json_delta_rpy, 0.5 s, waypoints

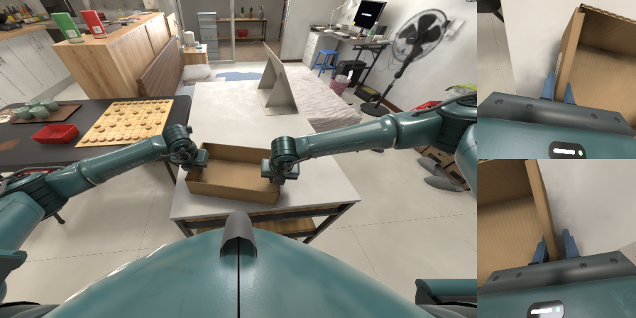R 437 -138 28, 26 -12 -96, -15 -99 8, 25. L 490 152 32, 31 -5 -95, -16 -99 0, 9. Base. Head 0 48. Camera 104 -1 506, 67 0 -74, 0 -100 0

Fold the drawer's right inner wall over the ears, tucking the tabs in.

{"right": {"position": {"x": 2.3, "y": -1.5, "z": -8.5}, "rotation": {"roll": -0.6, "pitch": -1.2, "yaw": -0.2}}, "left": {"position": {"x": 0.1, "y": 4.0, "z": -26.1}, "rotation": {"roll": 0.0, "pitch": 0.5, "yaw": 0.1}, "grip": 0.06}, "base": {"forward": 0.1, "left": 0.0, "turn_left": 0.0}}
